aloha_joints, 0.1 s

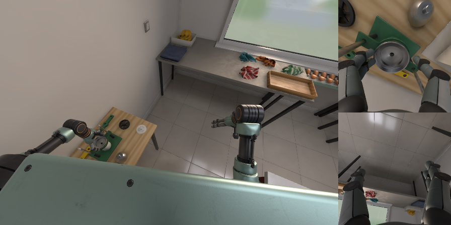R joints 0 7 126 0 -110 -89, 436 -282 313, 27 -11 -96, 1 99 -12, 126, tips 0 -75 146, 12 74 147, -12 74 147. L joints -27 56 96 54 -67 18, 299 502 146, -1 0 -100, -98 -22 1, 84, tips 0 50 146, 12 -51 147, -12 -51 147. Torso joints 945. Base. Camera 121 10 892, 53 6 -85, 12 -99 0
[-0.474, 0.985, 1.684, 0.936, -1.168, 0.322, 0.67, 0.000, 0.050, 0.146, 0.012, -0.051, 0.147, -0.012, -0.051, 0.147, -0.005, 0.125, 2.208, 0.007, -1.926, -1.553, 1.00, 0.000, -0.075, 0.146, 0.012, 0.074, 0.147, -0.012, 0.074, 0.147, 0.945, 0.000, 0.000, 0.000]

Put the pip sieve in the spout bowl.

[-0.507, 0.970, 1.792, 0.883, -1.197, 0.415, 0.55, 0.000, 0.045, 0.145, 0.012, -0.040, 0.141, -0.012, -0.039, 0.141, -0.005, 0.126, 2.207, 0.008, -1.926, -1.553, 1.00, 0.000, -0.075, 0.146, 0.012, 0.074, 0.147, -0.012, 0.074, 0.147, 0.945, 0.000, 0.000, 0.000]
